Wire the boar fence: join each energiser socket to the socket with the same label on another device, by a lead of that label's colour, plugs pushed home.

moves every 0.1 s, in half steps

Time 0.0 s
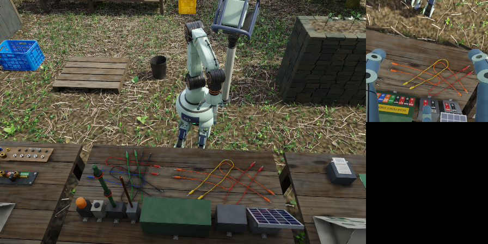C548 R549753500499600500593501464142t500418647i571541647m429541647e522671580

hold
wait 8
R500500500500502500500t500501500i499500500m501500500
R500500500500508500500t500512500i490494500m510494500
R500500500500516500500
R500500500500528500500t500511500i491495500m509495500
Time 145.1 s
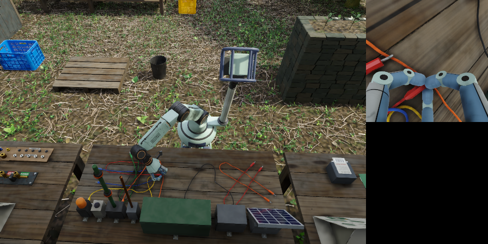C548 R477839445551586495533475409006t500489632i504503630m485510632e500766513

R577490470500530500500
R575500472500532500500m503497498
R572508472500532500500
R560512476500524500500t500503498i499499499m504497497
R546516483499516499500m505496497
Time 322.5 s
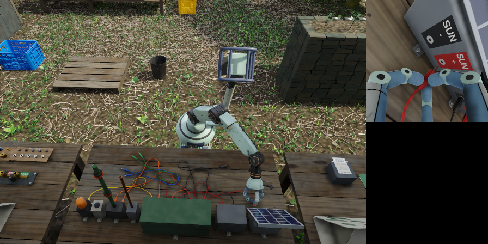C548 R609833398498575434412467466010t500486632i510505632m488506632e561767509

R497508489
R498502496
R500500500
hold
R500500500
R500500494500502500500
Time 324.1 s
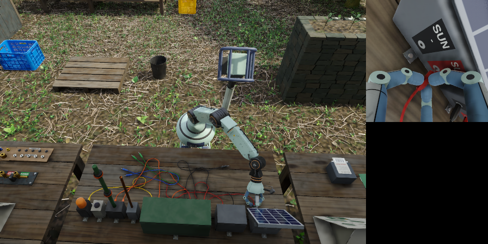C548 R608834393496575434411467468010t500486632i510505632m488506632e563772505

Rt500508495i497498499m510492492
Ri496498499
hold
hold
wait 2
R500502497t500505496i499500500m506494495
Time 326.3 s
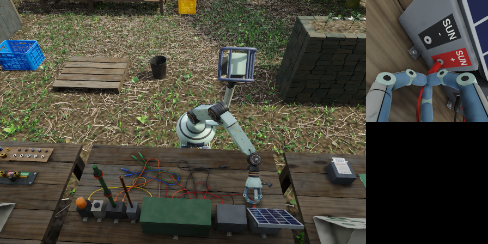C548 R609835398496558418412459475001t500491633i506503635m492504634e560765511

R497500486t500504497i494497495m506497496
R496500480t500511494i489494490m513493491
R496500478t500515491i485491485m518491485
R498502473t500515490i484491484m519490484
R496504472
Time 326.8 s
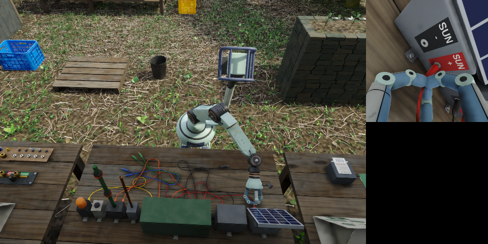C548 R609834396497558418412459475000t500492631i503502631m492504631e561766510

R495504470
Ri485491486m518490486
R496508478t500514492
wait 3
R496508478
R496508480t500512493i487492489m516491488
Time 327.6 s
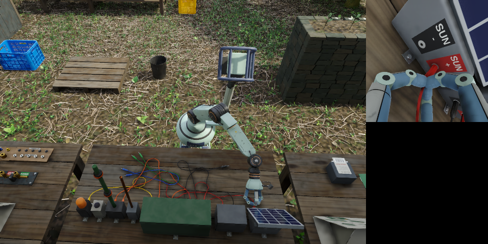C548 R609833395496558418412459475000t500492631i503502631m492504631e561767509

R498508487t500504497i496497495m508496494
R497508492t500495501i507503501m498502500
R498506496t500492502i511506502m494504502
R499500499t500490503i514507503m492506502
R499494501t500491502i512507503m492505502
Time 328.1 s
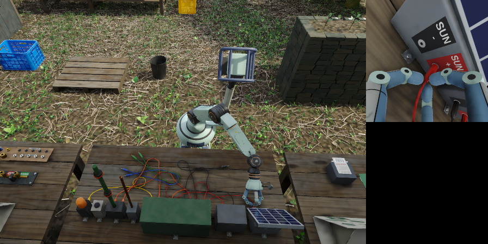C548 R608834394496558418412459475016t500483633i513508632m487508632e561766510

R499484510501498501500t500492500i509505501m492504500
R498478520503494500500t500496499i504503500m495503500
R494476527507490498500i502501500
R488478530513482501500m499501500
R484480532516478501500
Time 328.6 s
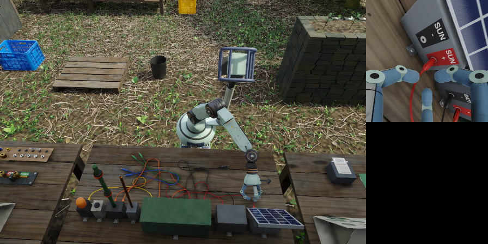C548 R607828401504563422416461464028t500478632i519511633m481511633e556760515

R483482530518474501500
R480486528517474502500
R481488526516474504500
R480488528516474504500
R479490529516474504500
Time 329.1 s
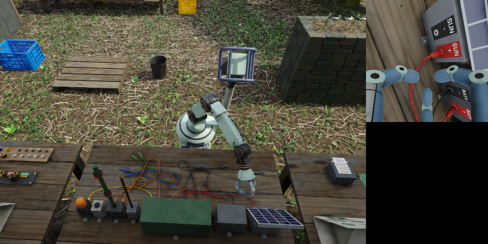C548 R601825409519574436428466439028t500478632i519511633m481511633e548754521

R474492534516472504500
R470492538516470506500
R466492542517466508500
R461492548517460508500
R453494557516456509500
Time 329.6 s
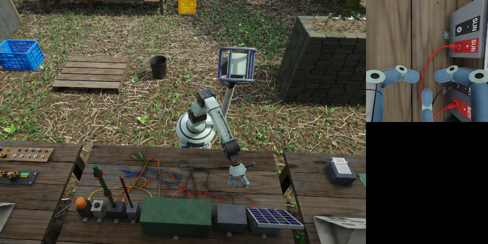C548 R592823421532584455454472416028t500478632i519511633m481511633e541750526

R447498566515452511500
R445502569512448511500
R441506570509444511500
R442510569506444508500
R443516567504446504500
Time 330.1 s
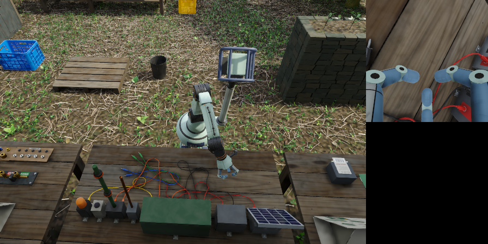C548 R576824440541589479502477403028t500478632i519511633m481511633e535745534

R447522563501446501500
R454526558499444499500
R462528550500446497500
R472528539501452496500
R484530529503460494500
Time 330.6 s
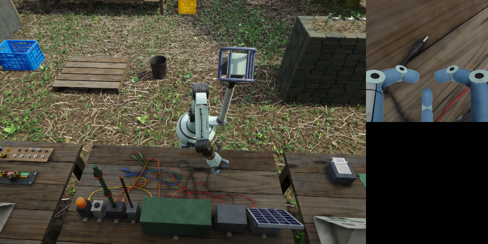C548 R566831453549587500545475414028t500478632i519511633m481511633e532745535

R491532524501466496500
R498532517501476496500
R505528510500488497500
R506522505500494500500
hold
